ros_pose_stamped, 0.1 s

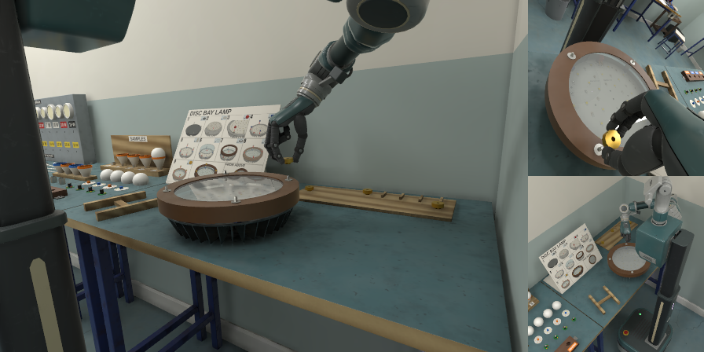R 368 -206 142, 0 0 -100, -69 73 0, 18, tips 15 30 124, 23 64 125, 6 63 125, -10 42 57, -22 41 51. Base. Camera -248 -545 249, 82 54 -21, 54 -84 -5
pose: {position: {x: 0.3683, y: -0.2060, z: 0.1416}, orientation: {x: 0.369, y: -0.929, z: 0.000, w: 0.002}}
gripper: {position: 0.0183}
thumb: {thumb_x: 0.0155, thumb_y: 0.0303, thumb_z: 0.1240}
index: {index_x: 0.0234, index_y: 0.0638, index_z: 0.1253}
middle: {middle_x: 0.0058, middle_y: 0.0634, middle_z: 0.1254}
ring: {ring_x: -0.0103, ring_y: 0.0416, ring_z: 0.0567}
little: {little_x: -0.0216, little_y: 0.0409, little_z: 0.0515}
base: {forward: 0.0000, left: 0.0000, turn_left: 0.000}

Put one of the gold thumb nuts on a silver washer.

pose: {position: {x: 0.3673, y: -0.2048, z: 0.1420}, orientation: {x: 0.375, y: -0.927, z: -0.002, w: 0.006}}
gripper: {position: 0.0034}
thumb: {thumb_x: 0.0155, thumb_y: 0.0363, thumb_z: 0.1220}
index: {index_x: 0.0233, index_y: 0.0603, index_z: 0.1243}
middle: {middle_x: 0.0064, middle_y: 0.0576, middle_z: 0.1233}
ring: {ring_x: -0.0102, ring_y: 0.0430, ring_z: 0.0557}
little: {little_x: -0.0212, little_y: 0.0409, little_z: 0.0514}
base: {forward: -0.0001, left: 0.0000, turn_left: 0.000}
